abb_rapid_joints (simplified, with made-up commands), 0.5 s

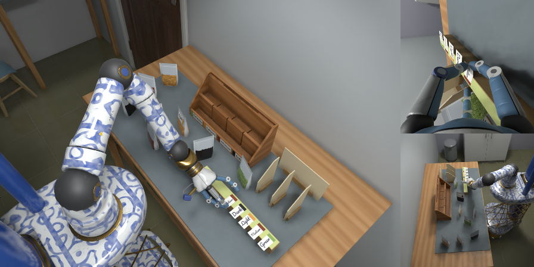R joints -39 67 -39 126 -78 21 29, 422 -196 70, 13 -83 -54, 43 54 -72, 44, tips 0 -8 147, 10 6 148, -61 35 147. Torso joints 567. Base. Camera 47 -488 1078, 41 46 -79, 74 -67 0
MoveAbsJ [-39.4,66.7,-38.6,125.7,-78.0,21.4,28.8], v10, fine, tool0;
g_MoveTo 44.1;
Set_thumb [0.0,-7.9,147.0];
Set_index [10.0,5.7,147.9];
Set_middle [-61.3,35.4,146.6];
Set_torso [566.6];
Set_base [0.0,0.0,0.0];

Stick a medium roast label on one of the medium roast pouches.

MoveAbsJ [-39.5,65.1,-38.9,126.4,-77.7,21.9,27.4], v20, fine, tool0;
g_MoveTo 26.4;
Set_thumb [0.0,-8.1,145.5];
Set_index [-0.5,-0.2,142.1];
Set_middle [-60.9,34.7,147.2];
Set_base [0.0,0.2,0.0];
